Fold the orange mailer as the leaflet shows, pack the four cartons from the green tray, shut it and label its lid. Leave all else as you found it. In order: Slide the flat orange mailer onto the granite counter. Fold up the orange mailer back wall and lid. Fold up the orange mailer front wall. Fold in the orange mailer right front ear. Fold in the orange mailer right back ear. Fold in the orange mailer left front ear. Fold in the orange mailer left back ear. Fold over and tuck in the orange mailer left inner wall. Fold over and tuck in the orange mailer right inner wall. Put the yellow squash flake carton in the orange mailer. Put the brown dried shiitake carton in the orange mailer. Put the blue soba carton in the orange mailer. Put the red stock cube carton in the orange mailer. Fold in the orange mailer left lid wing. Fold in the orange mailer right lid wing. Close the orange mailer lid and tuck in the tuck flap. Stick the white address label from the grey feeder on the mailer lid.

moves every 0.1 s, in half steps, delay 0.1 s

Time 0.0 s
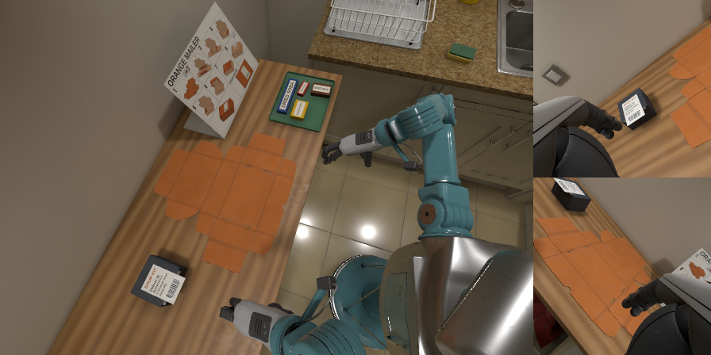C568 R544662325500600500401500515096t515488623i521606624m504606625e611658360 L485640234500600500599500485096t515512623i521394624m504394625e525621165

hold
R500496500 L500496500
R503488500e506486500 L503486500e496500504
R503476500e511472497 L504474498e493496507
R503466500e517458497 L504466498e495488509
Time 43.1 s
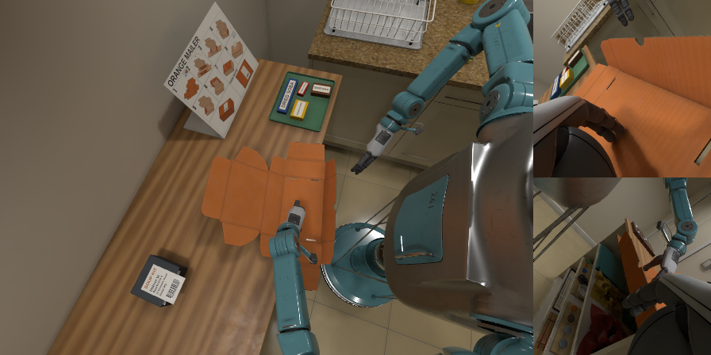C568 R571706347474596493442479421096t516488623i521606624m504606625e640619403 L507712292494600504469502405092t515507624i521400625m504400625e511638203

R489490518500494500500i500499500m500499500
R487484523500492500500
R486482522498492501500 Lt501491502m500503501
R488482521498492501500
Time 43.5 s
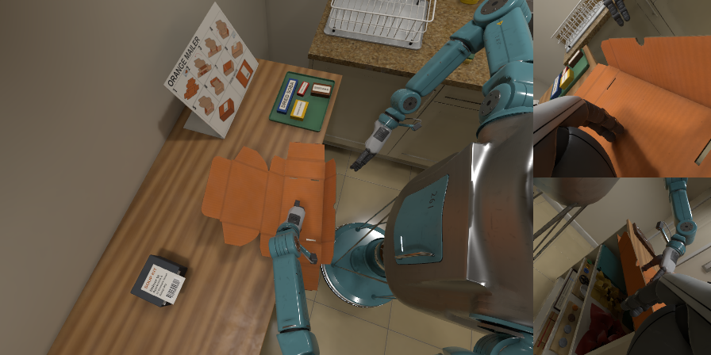C568 R569704350474596493445480419096t516489623i521602625m504605625e640617404 L507712292494600504469502405092t515507624i521400625m504400625e511638203

R488484521500494500500 Lt501490502
R486484522500494500500
R482482523500492500500i500503499m500499500
R466470530501486497500 Lt502489502
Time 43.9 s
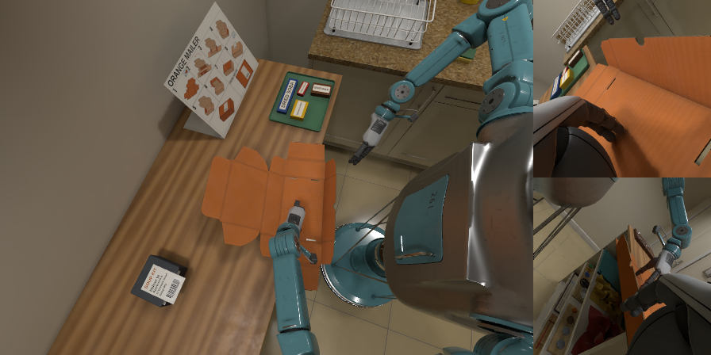C568 R567700354474596492449479417096t516489623i521601626m504605625e640615404 L507712292493600504469502405092t515507624i521400625m504400625e511638203

R450460532503478495500
R432466506506476487500
R420480474513478483500e434622497
R409490450518482479500e392632486 L502510499
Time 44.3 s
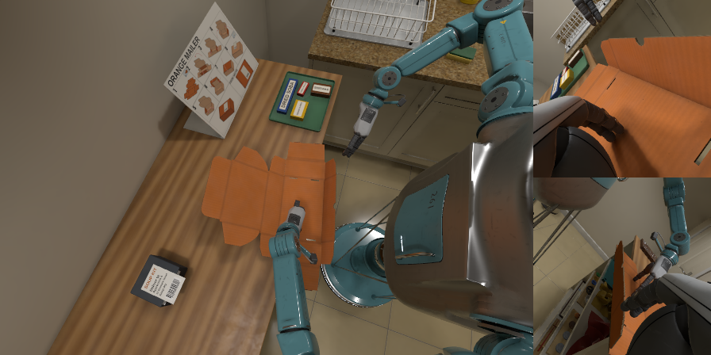C568 R558693358480597490460482410096t516489623i521601626m504604625e637622404 L507712292493600504469502405091t515506625i521400625m504400626e511638203

R405492437520482477500e356614473 L502504499
R411502437518484477500 L497498503499498498500
R424514443517484482500 L489490512499496496500m500502500
R452540459511488488500 L476492523497494492500t500495501
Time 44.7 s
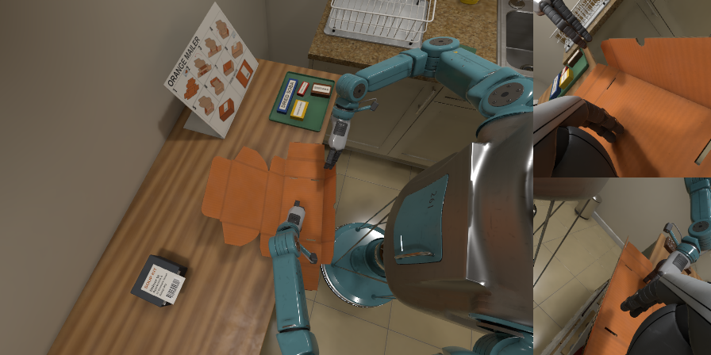C568 R539692347496600501471500404096t516489623i521601626m504604625e610646399 L507712292494600503469501405086t516501626i521400625m504401626e510638203

R478564478506494494500 L467496532497492491500t499504500m500498499
R499574492 L467502528497492492500t498509498
R511568496 L470502518501496496500t499509498e498504526
R518548496 L475504508m500499500
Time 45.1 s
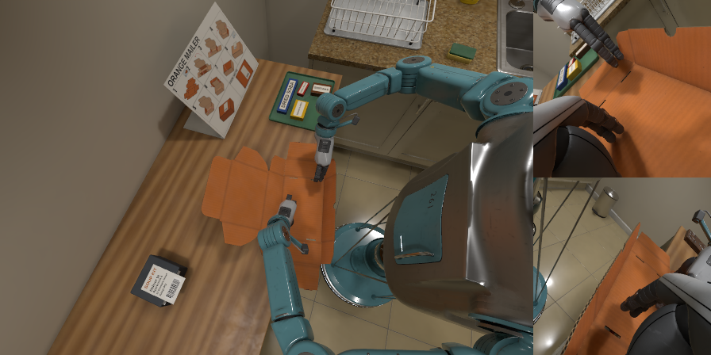C568 R533703342502600507477507403096t516489623i521601626m504604625e599653392 L501711297499600501474501403086t516501626i521400625m504401625e510639210

R518528496501502502500 L478502503500502500500
R517512494500508500500 L484502508500508500500
R516504490500514500500 L487502511500512500500
R513500489500516500500 L489502512500516500500
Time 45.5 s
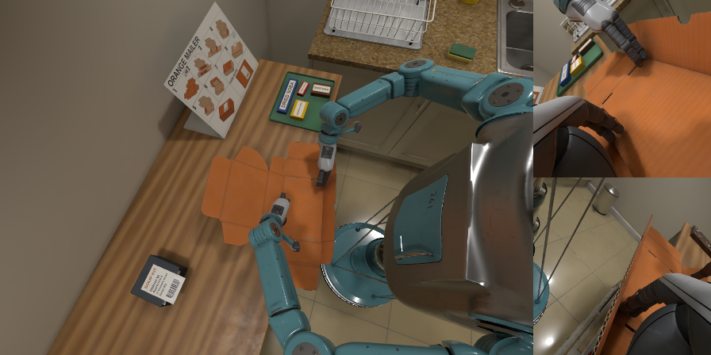C568 R537710341502600507474507404096t516489623i521601626m504604625e603656392 L496711299500600501472501404092t516507624i521400625m504400625e510640213

R513500487500516500500i501503499 L489502512500516500500t498499500
R511500488498514501500 L491502511500514500500
R509500489498512501500i501503499 L493502511500514500500
R509500490500512500500 L495502510500514500500t498499500
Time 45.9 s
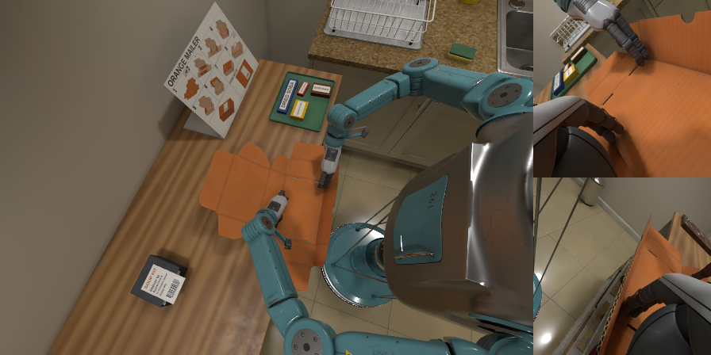C568 R539710338502600506464507407096t516489623i521602626m504604625e606656393 L494711301501600501462501407093t516508624i521400625m504400625e510641219

R506500492500512500500i500503499 L496500508501510502500t498498500
R495494497i500502499 L517498494501500504500
R484482503 L544496479503490508500
R485454505 L557494470504484507500e493476429
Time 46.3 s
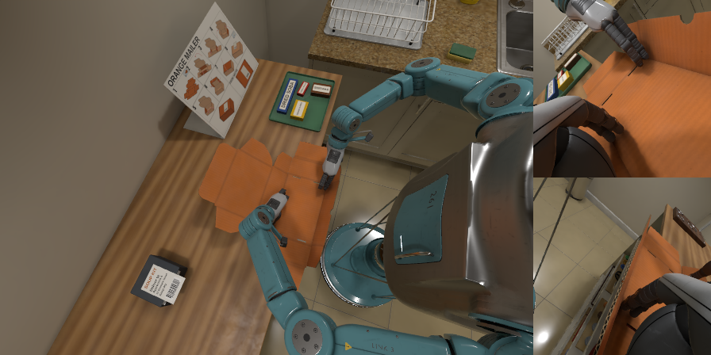C568 R540710337503600506457506410096t516489623i521602625m504604625e608656393 L495711303499600501457500410091t514506624i521400625m504400625e511641221

R493428504 L558496472506484506500t501501500
R507420508499502503500 L542506482504490505500
R522430514497506505500 L522518490
R551460527494510513500 L508520497
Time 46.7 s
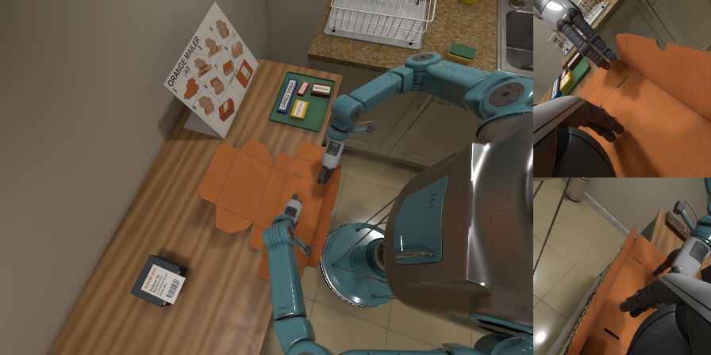C568 R539697338502600505456506410096t516489623i521600626m504604625e606652395 L506711297494600504466501406092t515507624i521400625m504400625e510638208

R582488538489514518500 L502514499
R604504545487518523500
R604510545487518525500 L501514497
R582512536490514520500 Lt501498501m500498500
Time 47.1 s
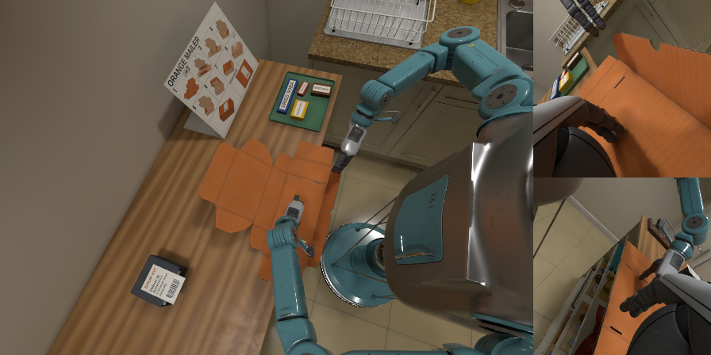C568 R554692345490599499447494415096t516489623i521600626m504604625e629635403 L506712297493600504466502406093t515508624i521400625m504401625e510638208

R555512526492510513500
R542514518493508511500 Lm500497501
R537520515495508510500 Lt501498501m500497501
R529542505498508507500
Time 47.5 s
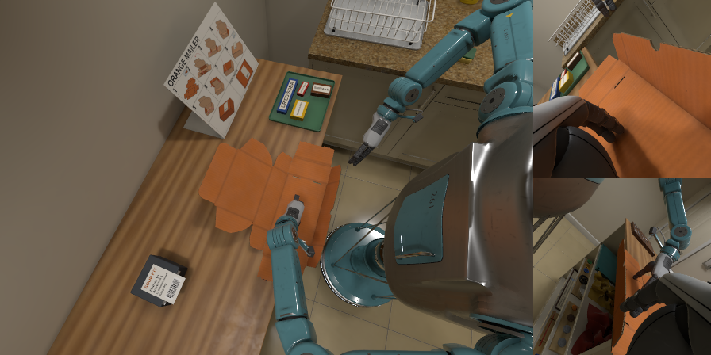C568 R567695350478597494442482420096t516489623i521600626m504604625e640611403 L506712297493600504466502406092t515508624i521400625m504401625e510638208

R518560496499504504500 Lt501498500
R508552491 L501514497497500499500m500497500
R501530496 Lt502498500m500496500
R499510498500500500500
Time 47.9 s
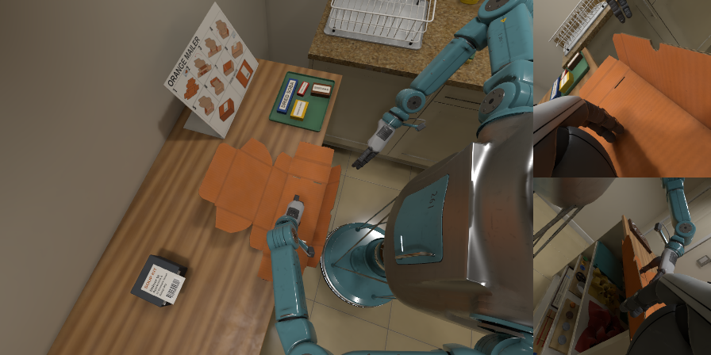C568 R572704350474596494440479423096t516489623i521600626m504604625e641616403 L506712297493600504466502406093t514508624i521400625m504401625e510638208

Lt502497501
hold
Lt502497501m500496501
Lt503496501
R491506499503498501500
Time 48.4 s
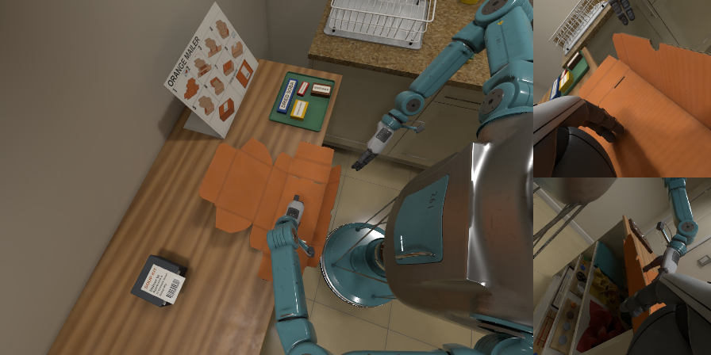C568 R572706349473596494440479423096t516489623i521600626m504604625e641617403 L506712297493600504466502406092t514507624i521400625m504400625e510638208

R476516498505494503500 Lm500495500
R463522498507492502500
R457522498509492503500
R451516506508490504500
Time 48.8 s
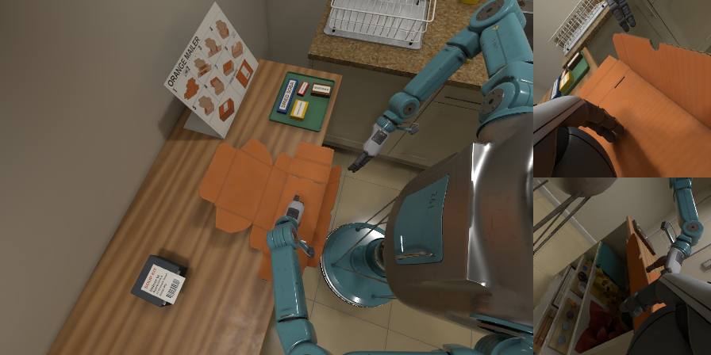C568 R568708349472596495443480420096t516489623i521600626m504604625e639623403 L506712297493600504466502406092t515507624i521400625m504400625e510638208

R443502519504488501500
R431488526501482496500
R421476522497476491500 Lt503496501
R418472507491472486500
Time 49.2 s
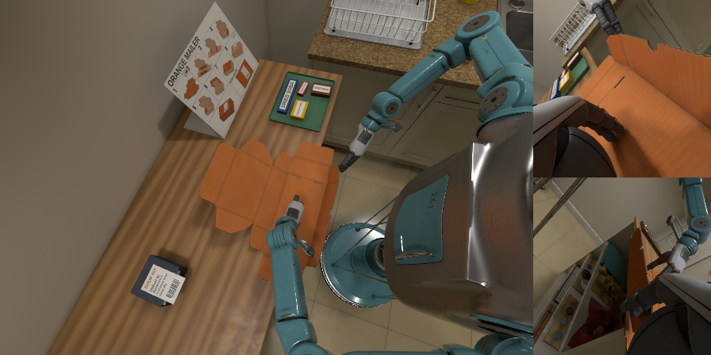C568 R556709352473596496451483414096t516489623i521600626m505604625e635633403 L506712297493600504466502406093t515507624i521400625m504399625e510638208

R420472487490470482500 Lm500497500
R432478468491476480500m499501500
R450486451493484479500 Lt504496501
R470494443497492484500
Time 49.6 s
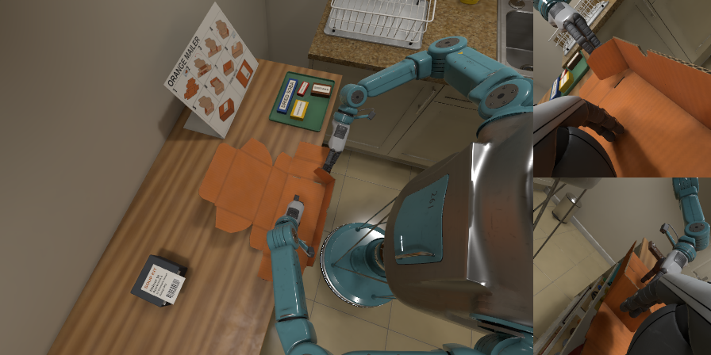C568 R541704349486598486467482407096t516489623i521600626m505603626e619646399 L506712297493600504466502406093t515507624i521400625m504399625e510638208

R488500439499498490500m499502499
R501508441499500496500
R511516444i500506498m500501500e491512492
R514518455i500507498m501500500
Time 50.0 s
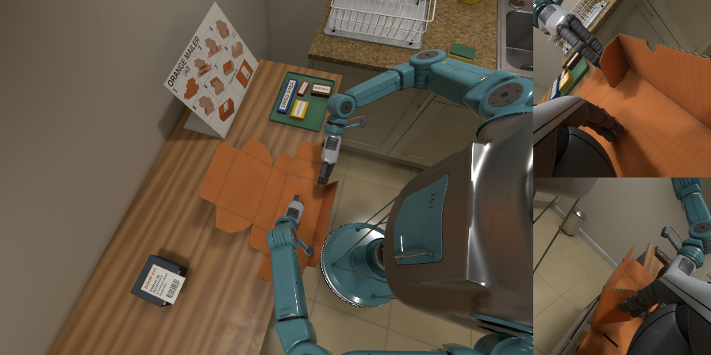C568 R537703337495598483469482407096t516489623i521599626m503605625e609652396 L506712297493600504466502406093t515507624i521400625m504399625e510638208

R514518468i501508497 Lt504496502
R514516478i501507498m500499500 Lm500498500
R514516485
R509512489
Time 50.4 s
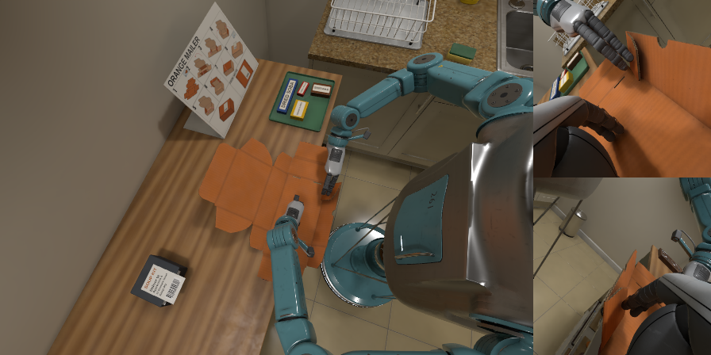C568 R540707329494598483469482407096t516489623i521604625m504605625e609654395 L506712297493600504466502406092t515507625i521400625m504399625e510638208

R504506494
R492492513
R477474539i501500500
R471470565
